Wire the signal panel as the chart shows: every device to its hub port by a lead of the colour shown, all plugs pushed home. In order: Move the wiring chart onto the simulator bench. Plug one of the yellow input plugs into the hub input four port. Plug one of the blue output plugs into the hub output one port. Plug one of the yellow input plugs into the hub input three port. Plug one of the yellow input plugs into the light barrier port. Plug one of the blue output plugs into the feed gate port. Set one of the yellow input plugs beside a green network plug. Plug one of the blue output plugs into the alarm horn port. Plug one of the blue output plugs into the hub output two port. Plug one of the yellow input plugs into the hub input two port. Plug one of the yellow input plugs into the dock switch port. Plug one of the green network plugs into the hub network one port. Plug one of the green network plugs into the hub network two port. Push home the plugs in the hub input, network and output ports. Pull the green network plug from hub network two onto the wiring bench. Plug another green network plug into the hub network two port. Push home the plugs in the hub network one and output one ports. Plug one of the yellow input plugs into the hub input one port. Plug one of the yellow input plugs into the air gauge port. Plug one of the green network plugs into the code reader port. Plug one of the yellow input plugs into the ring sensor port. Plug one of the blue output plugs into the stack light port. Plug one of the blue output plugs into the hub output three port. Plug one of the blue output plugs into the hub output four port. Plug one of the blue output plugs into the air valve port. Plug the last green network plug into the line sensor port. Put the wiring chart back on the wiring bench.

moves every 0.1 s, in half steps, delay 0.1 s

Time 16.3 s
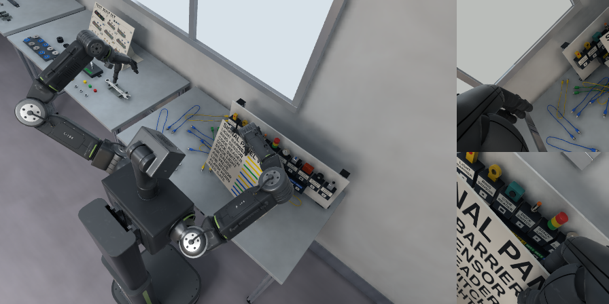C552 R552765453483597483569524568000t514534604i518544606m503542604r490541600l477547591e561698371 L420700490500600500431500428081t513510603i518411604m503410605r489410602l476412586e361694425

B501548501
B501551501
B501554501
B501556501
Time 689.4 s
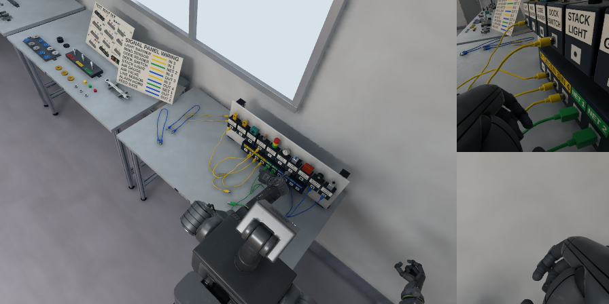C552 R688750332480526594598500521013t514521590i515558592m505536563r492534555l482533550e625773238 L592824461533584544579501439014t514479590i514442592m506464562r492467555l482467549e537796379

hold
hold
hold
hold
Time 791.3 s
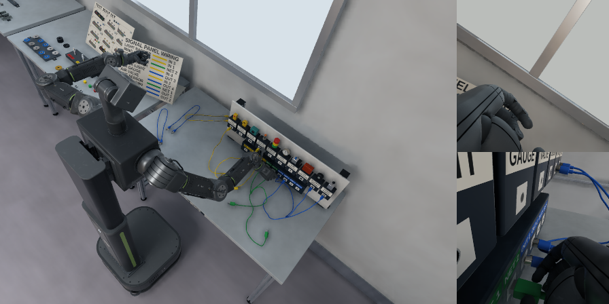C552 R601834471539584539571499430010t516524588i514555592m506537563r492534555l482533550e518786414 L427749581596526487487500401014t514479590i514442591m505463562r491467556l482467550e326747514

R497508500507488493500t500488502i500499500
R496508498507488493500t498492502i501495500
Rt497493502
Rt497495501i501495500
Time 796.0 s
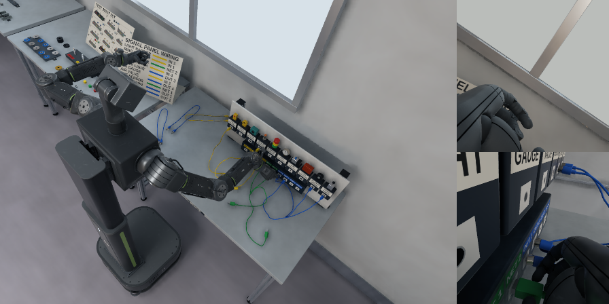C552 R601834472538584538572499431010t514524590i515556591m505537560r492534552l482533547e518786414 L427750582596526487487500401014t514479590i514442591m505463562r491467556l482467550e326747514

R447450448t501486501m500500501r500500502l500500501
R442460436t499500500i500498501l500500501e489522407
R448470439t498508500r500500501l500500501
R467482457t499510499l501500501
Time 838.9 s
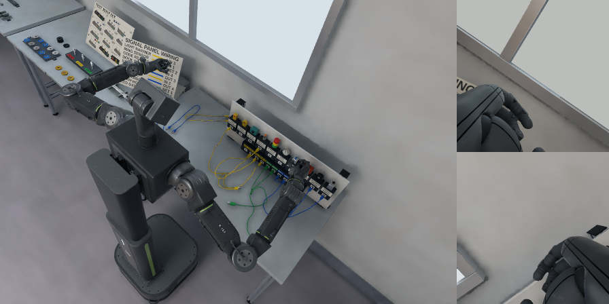C552 R603749435479526594598499522014t514521591i514559592m505536563r492534555l482532550e543763335 L455750570596526488487500401014t514479590i514442591m505463562r491467556l482467550e356747501

hold
hold
hold
hold
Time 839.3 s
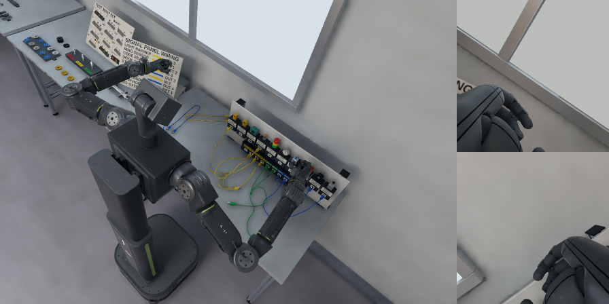C552 R604749435479526594598500522014t514521591i514559592m505536563r492534555l482532550e543763335 L456750569596526488487500401014t514479590i514442591m505463562r491467556l482467550e356747501

hold
hold
hold
hold
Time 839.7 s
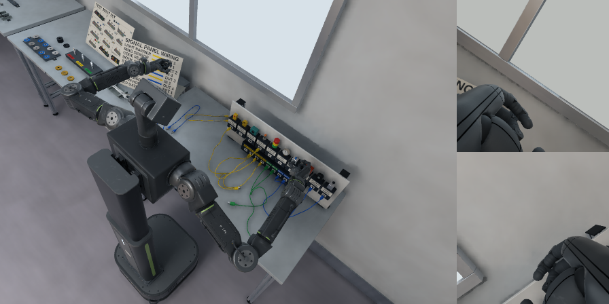C552 R604749435479526594598500522014t514521591i514559592m505536563r492534555l482532550e543763335 L456750570596526488487500401014t514479590i514442591m505463562r491467556l482467550e356747501

R497500497
R499506499e500508500 L499506499e500508500
R499518499e500518500 L499518499e500520500
R499534499e500534500 L499534499e500534500
R499548499e500548500 L499548499e500546500
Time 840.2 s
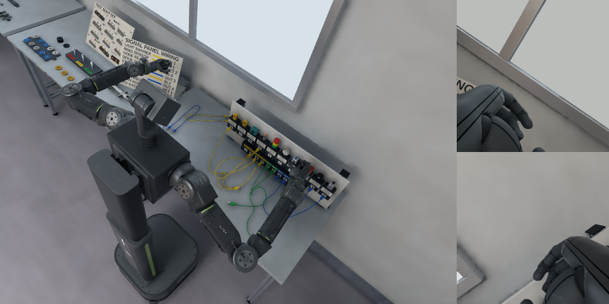C552 R604750435479526594598500522014t514521591i514559592m505536563r492534555l482532550e543764335 L456750570596526488487500401014t514479590i514442591m505463562r491467556l482467550e356748501

R499562499e497560500 L499562499e500556500
R499568499e497564500 L499568499e500560500
R499566499e497564500 L499566499e500562500
R497562497e499562499 L497562497e500562500
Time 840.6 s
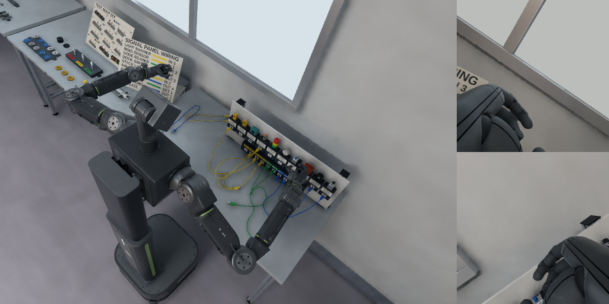C552 R604759435479526594598500522014t514521591i514559592m505536563r492534555l482532550e543772335 L456759570596526488487500401014t514479590i514442591m505463562r491467556l482467550e356755501

R497558497e500560500 L497560497e500562500
R497558497e500560500 L497560497e500560500
R499558499e500560500 L499560499e500560500
R499560499e500560500 L499560499e500560500
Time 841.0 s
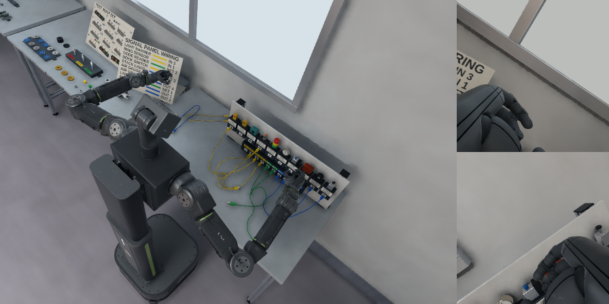C552 R604768435479526594598500522014t514521591i514559592m505536563r492534555l482532550e543781335 L456769570596526488487500401014t514479590i514442591m505463562r491467556l482467550e356765501

R499560499e500560500 L499558499e500560500
R499558499e500560500 L499558499e500560500
R499556499e500558500 L499556499e500558500
R499554499e500556500 L499554499e500556500
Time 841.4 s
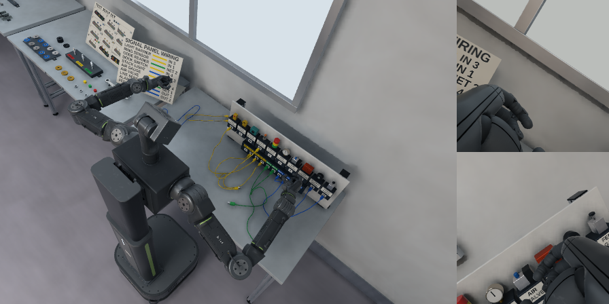C552 R604778435479526594598500522014t514521591i514559592m505536563r492534555l482532550e543791335 L456778570596526488487500401014t514479590i514442591m505463562r491467556l482467550e356774501

R499552499e500554500 L499552499e500554500
R499552499e500554500 L499552499e500554500
R499552499e501554499 L499550499e500554500
R499550499e503554500 L499550499e500556500
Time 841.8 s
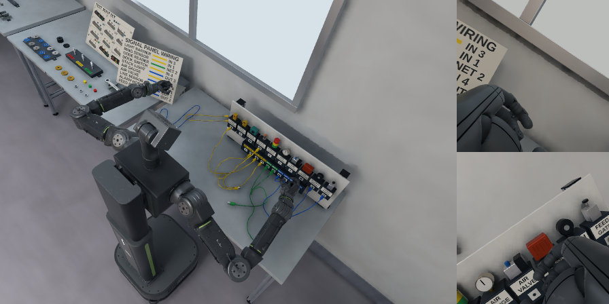C552 R604786435479526594598500522014t514521591i514559592m505536563r492534555l482532550e543799335 L456786570596526488487500401014t514479590i514442591m505463562r491467556l482467550e356782501

R500544497e504552499 L499544499e500554503
R500532497e503540500 L499532499e500542503
hold
hold
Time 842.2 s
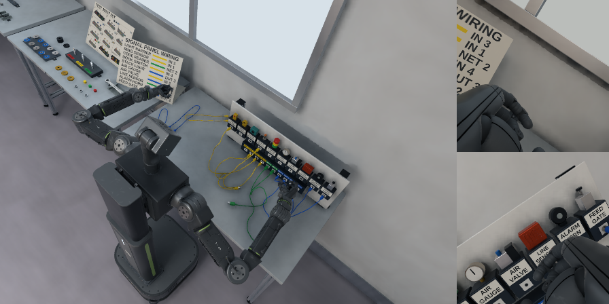C552 R604793435479526594598500522014t514521591i514559592m505536563r492534555l482532550e543807335 L456793570596526488487500401014t514479590i514442591m505463562r491467556l482467550e356791501

hold
hold
L513526464501498507500e495512488
L529548431502494514500e493522480
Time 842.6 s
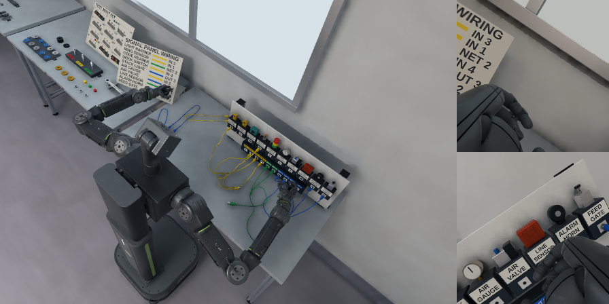C552 R604794435479526594598500522014t514521591i514559592m505536563r492534555l482532550e543808335 L456794570596526488487500401014t514479590i514442591m505463562r491467556l482467550e356792501

L549566405502492520500e495536480
L563568397503490521500e508550490
R499500499 L579566402503490521500
L588564412503490521500
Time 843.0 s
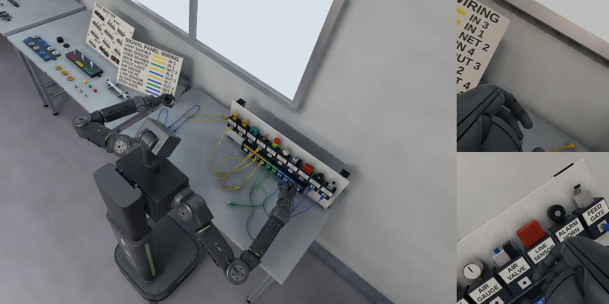C552 R604794435479526594598500522014t514521591i514559592m505536563r492534555l482532550e543808335 L462803558593535490490499400014t514479590i514442591m505463562r491467556l482467550e356796499

L597558434503490521500e559526563
L598554457502488523500e584546569
L602546494502488523500e611572569
L609540528502490526500
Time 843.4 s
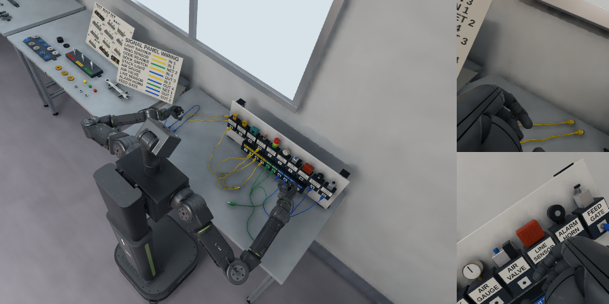C552 R604794435479526594598500522014t514521591i514559592m505536563r492534555l482532550e544808335 L476813547589545496496500400014t514479590i514442591m505463562r491467556l482467550e364803506

L618532556502492526500
L621528571502494526500
L621526580499492525500
L618524583499492525500
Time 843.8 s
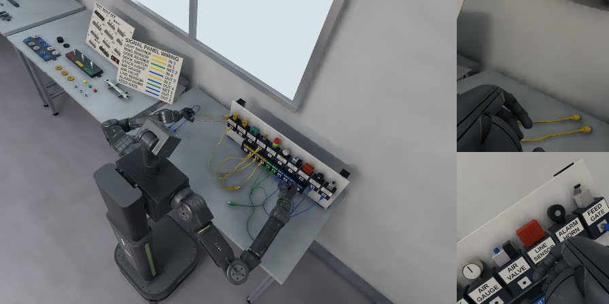C552 R604794435479526594598500522014t514521591i514559592m505536563r492534555l482532550e543808335 L492820554583556502502500400014t514479590i514442591m505463562r491467556l482467550e385816515

L616524584499492525500
L615526585500492524500e660494531
L613526587500490524500
L613528587499490523500
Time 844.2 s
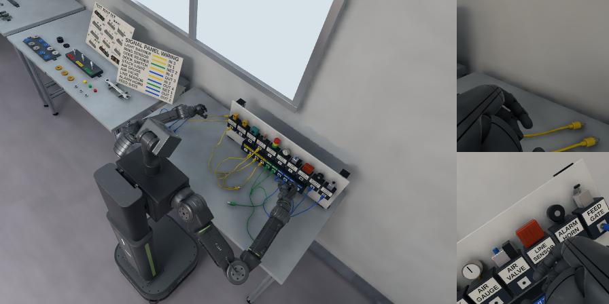C552 R604794435479526594598500522014t514521591i514559592m505536563r492534555l482532550e543808335 L510824566575566504506500400014t514479590i514442591m505463562r491467556l482467550e410820521

L605540580497490524500
L593558570496490525500
L567572550497490524500
L538578530499490520500
